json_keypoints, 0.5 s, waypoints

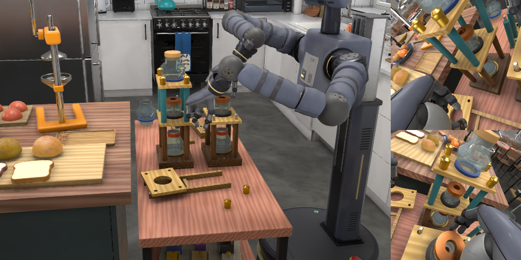R 501 140 243, 6 20 -98, 96 -29 0, 58, tips 15 8 124, 24 81 126, 6 82 125, -10 43 56, -22 42 51. L 610 320 202, 0 0 -100, -76 65 0, 7, tips 15 -31 124, 16 -62 125, 7 -43 74, -10 -40 66, -22 -39 60. Base. Camera 865 1621 699, -17 -92 -36, -98 18 0
{"right": {"points": [493.8, 115.9, 360.2, 464.2, 151.8, 242.9, 538.8, 128.8, 243.0], "thumb": [14.7, 8.4, 124.3], "index": [24.1, 81.3, 125.6], "middle": [6.2, 81.6, 125.5], "ring": [-9.8, 42.8, 56.2], "little": [-21.6, 41.6, 51.1]}, "left": {"points": [609.6, 319.8, 322.2, 599.6, 328.4, 202.2, 620.0, 311.2, 202.2], "thumb": [15.4, -30.9, 124.2], "index": [15.9, -61.9, 125.5], "middle": [6.5, -43.3, 73.9], "ring": [-10.0, -40.1, 65.8], "little": [-21.5, -38.7, 59.9]}, "base": [0.0, 0.0, 0.000]}

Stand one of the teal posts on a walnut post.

{"right": {"points": [494.2, 116.2, 372.6, 459.8, 153.5, 255.3, 543.9, 127.6, 255.4], "thumb": [14.7, 4.6, 124.3], "index": [24.1, 88.0, 125.6], "middle": [6.2, 88.4, 125.5], "ring": [-9.7, 41.0, 62.8], "little": [-20.7, 39.5, 57.6]}, "left": {"points": [609.7, 319.7, 322.3, 599.5, 328.4, 202.3, 619.9, 310.9, 202.3], "thumb": [15.5, -31.1, 124.2], "index": [15.8, -61.1, 125.5], "middle": [5.7, -43.4, 73.8], "ring": [-10.1, -40.1, 65.8], "little": [-21.3, -38.6, 59.9]}}
